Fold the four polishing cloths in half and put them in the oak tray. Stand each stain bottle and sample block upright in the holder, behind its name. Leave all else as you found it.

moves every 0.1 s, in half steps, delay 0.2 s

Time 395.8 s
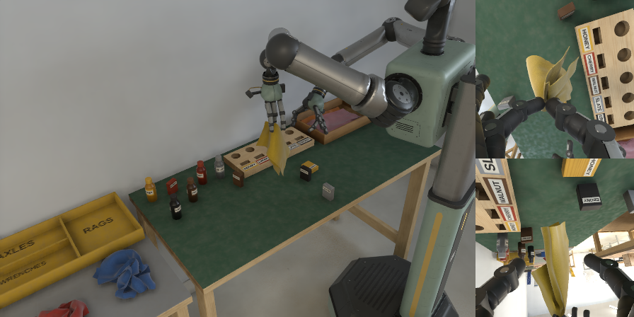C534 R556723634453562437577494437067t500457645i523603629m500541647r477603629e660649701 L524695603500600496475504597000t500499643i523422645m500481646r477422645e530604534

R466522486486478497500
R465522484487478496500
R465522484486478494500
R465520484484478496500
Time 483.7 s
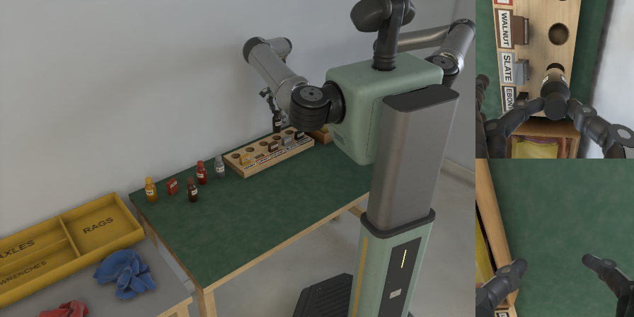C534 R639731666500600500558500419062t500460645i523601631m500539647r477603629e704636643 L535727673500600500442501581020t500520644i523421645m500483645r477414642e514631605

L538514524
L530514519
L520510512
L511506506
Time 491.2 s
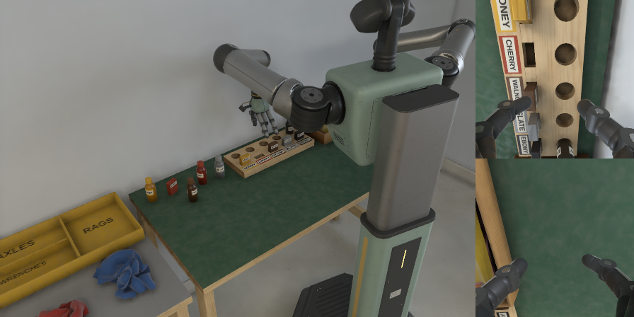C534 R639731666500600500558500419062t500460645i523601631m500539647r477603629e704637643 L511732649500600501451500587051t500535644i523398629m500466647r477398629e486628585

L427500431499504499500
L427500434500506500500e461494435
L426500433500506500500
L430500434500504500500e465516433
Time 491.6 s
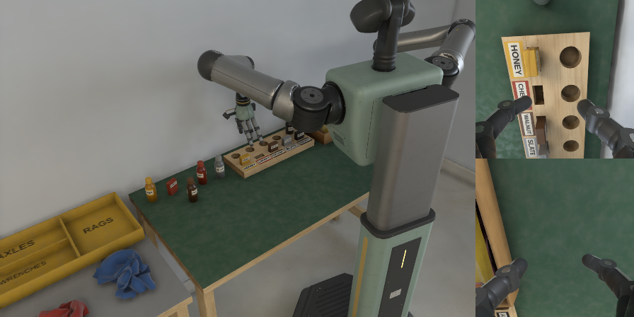C534 R639731666500600500558500419062t500460645i523601631m500539647r477603629e704637643 L495732635500600500454500589051t500535644i523398629m500466647r477398629e474628570

L430500434499504501500e465522428
L436500440500506500500
L444500449
L455504457499502501500
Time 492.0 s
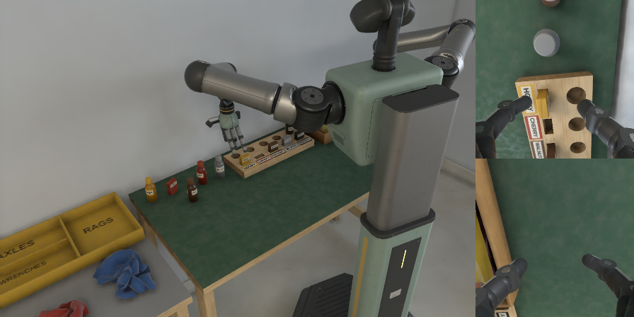C534 R639731666500600500558500419062t500460645i523601631m500539647r477603629e704637643 L479732621500600500458500591051t500535644i523398629m500466647r477398629e466630554

L471506470499502501500
L485512484
L494512494
hold
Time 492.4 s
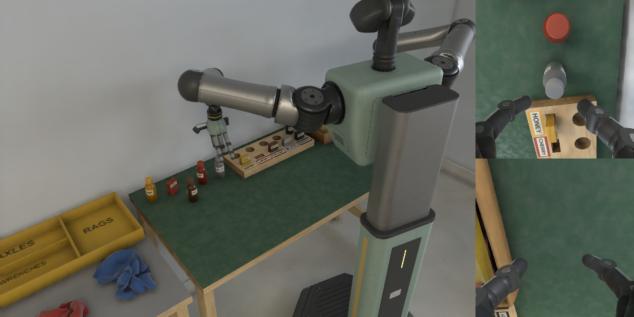C534 R639730666500600500558500419062t500460645i523601631m500539647r477603629e704637643 L469733612500600500460500592051t500535644i523398629m500466647r477398629e463632544

hold
hold
hold
hold
L504498501
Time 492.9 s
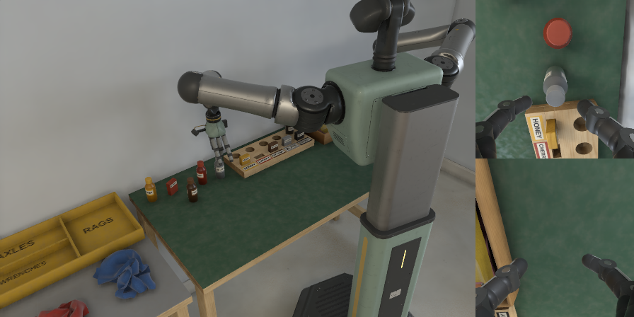C534 R639731666500600500558500419062t500460645i523601631m500539647r477603629e704637643 L468735611500600500460500592051t500535644i523398629m500466647r477398629e463633544

hold
L503498500
hold
hold
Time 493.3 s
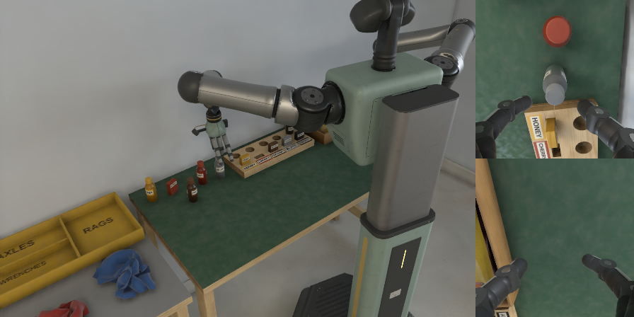C534 R639731666500600500558500419062t500460645i523601631m500539647r477603629e704637643 L468735612500600500460500592051t500535644i523398629m500466647r477398629e463633544

L501504499
L503510500
L503518500
L503524500
L501524499e499522507
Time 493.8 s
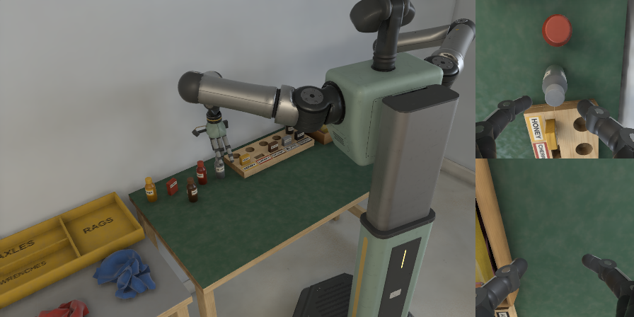C534 R639731666500600500558500419062t500460645i523601631m500539647r477603629e704637643 L469737612500600500460500592051t500535644i523398629m500466647r477398629e463633545

L501520499501502501500
L500516497
L501510499
hold
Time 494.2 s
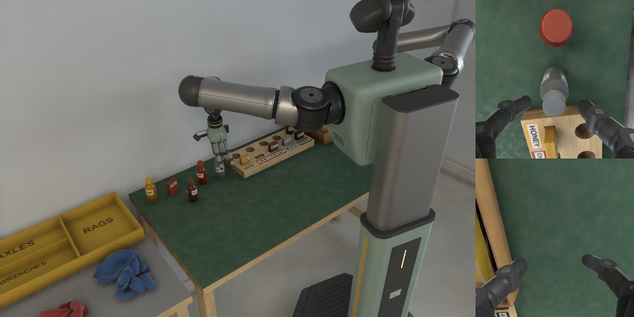C534 R639731666500600500558500419062t500460645i523601631m500539647r477603629e704637643 L469742612500600500461500592051t500535644i523398629m500466647r477398629e463637546

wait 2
Lt500497501m500504500
Lt500494501m500507500
Lt500491500m500510500
Lt500489500m500511500
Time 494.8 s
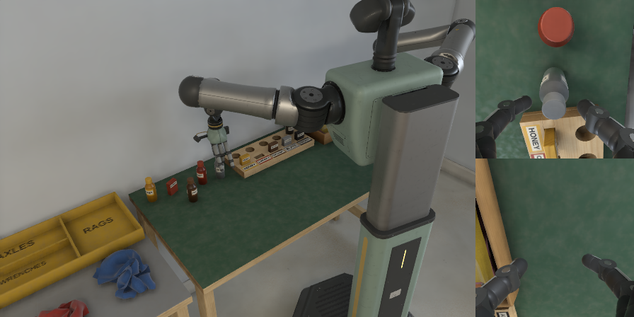C534 R639731666500600500558500419062t500460645i523601631m500539647r477603629e704637643 L469743612500600500461500592050t500535645i523398629m500467647r477398629e463637546

Lt500494500m500504500
Lt500494499i500501501m500507498r500501502
Lt500499500i500500499m500502500r500499500
Lt500496500m500504500
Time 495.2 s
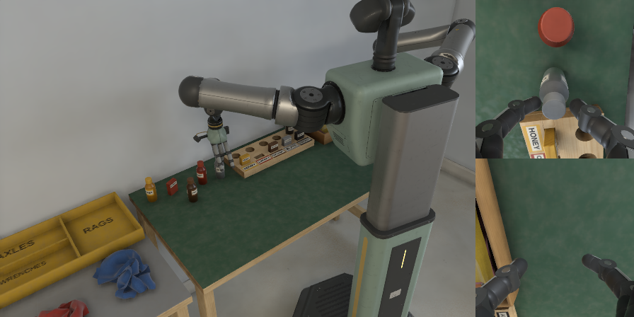C534 R639731666500600500558500419062t500460645i523601631m500539647r477603629e704637643 L469743612500600500461500592030t500525645i523398629m500478647r477398629e463637546

Lt500497499i500500499m500504499r500501500
Lt500490497i500502502m500513495r500503503
Lt500485495i500503503m500521491r500506505
Lt500485494i500505504m500522491r500506505
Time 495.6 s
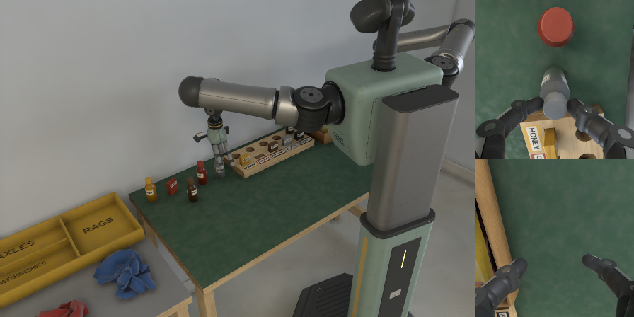C534 R639731666500600500558500419062t500460645i523601631m500539647r477603629e704637643 L469743612500600500461500592024t500522645i523399629m500481646r477398629e463637546

Lt500485494i500506505r500508506
Li500506505m500522491r500506504
Lt500486495i500507505r500503502
Li500507504
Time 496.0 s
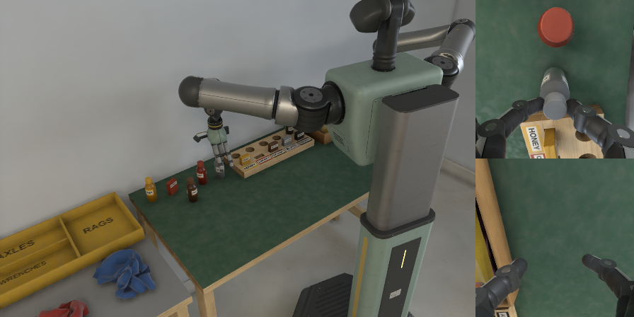C534 R639731666500600500558500419062t500460645i523601631m500539647r477603629e704637643 L469743612500600500461500592020t500520644i523403633m500482645r477407637e463637546

Li500507504r500498499
Li500507504
hold
L501494499i500506503
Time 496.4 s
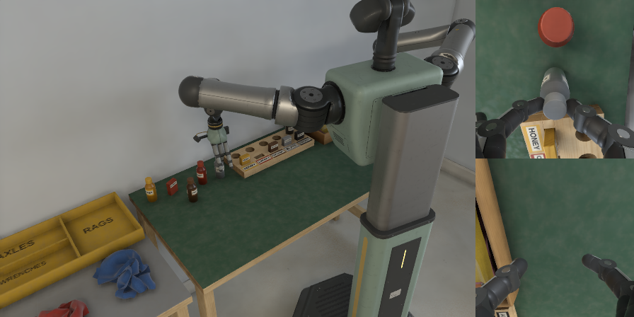C534 R639731666500600500558500419062t500460645i523601631m500539647r477603629e704637643 L469743612500600500461500592020t500520644i523411639m500482645r477414642e463637546

L501486499i500505503
L501476499
L500468497i500504502
L503462500
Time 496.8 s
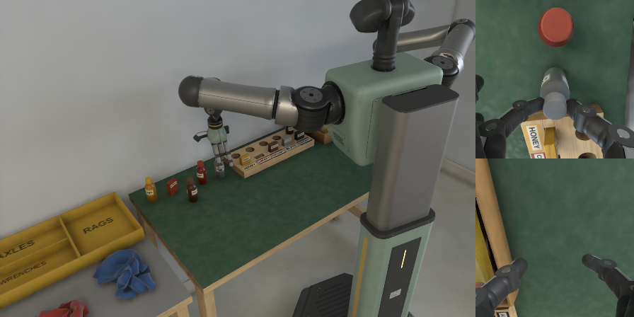C534 R639731666500600500558500419062t500460645i523601631m500539647r477603629e704637643 L469742612500600500461500592020t500520644i523418643m500482645r477411640e463637546

L506456509500498500500
L510460527500494500500
L515472550500492500500
L523482567499490499500
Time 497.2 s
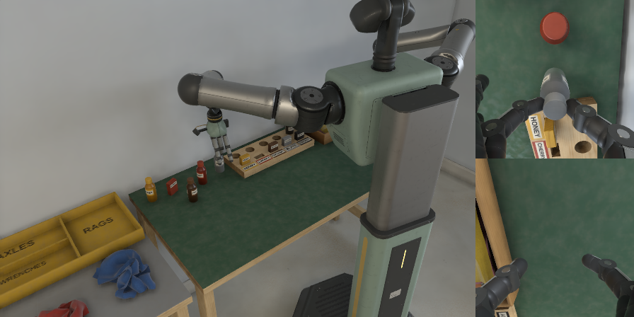C534 R639730666500600500558500419062t500460645i523601631m500539647r477603629e704637643 L469734613500600501460499592020t500520644i523421644m500482646r477411640e463634545

L530488571499490499500
L540490567500490500500
L553494557501494501500
L563496550501496501500e533498565
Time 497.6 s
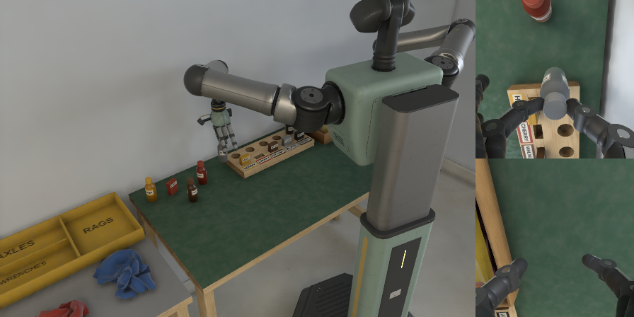C534 R639731666500600500558500419062t500460645i523601631m500539647r477603629e704637643 L474730627501600500454501589020t500520644i523422644m500482645r477411640e467632558

L566498547501496501500e535496561
L569498547500496500500
L567498546500496500500
L567498546501496499500
